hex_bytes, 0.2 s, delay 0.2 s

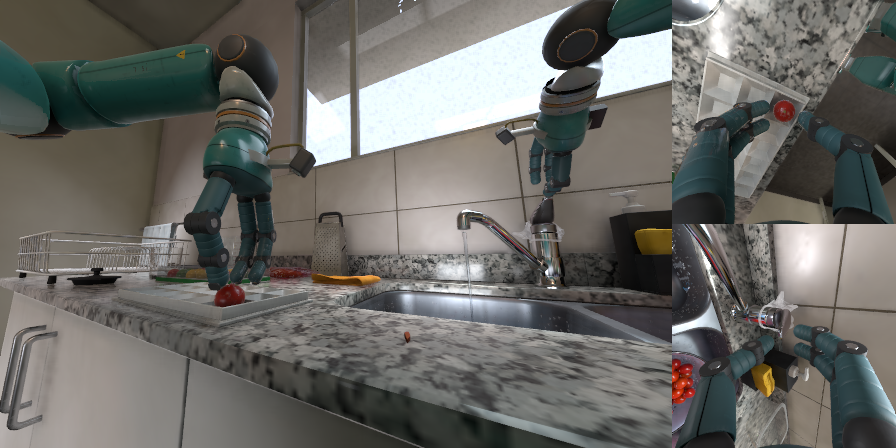R 401 -144 409, 40 57 72, 28 -82 49, 21, tips 0 -20 145, 12 19 147, -12 19 147. L -106 12 239, 0 100 0, -14 0 -99, 31, tips 0 24 145, 12 -23 146, -12 -24 147. Base. Head 29 -9. Camera 228, 0 -15 99, 100 0 0

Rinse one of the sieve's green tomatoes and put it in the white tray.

800800800800800800D3D80080080080080080080080080098E6677D48737BE94AC19800800800800800800800800800800800800800800
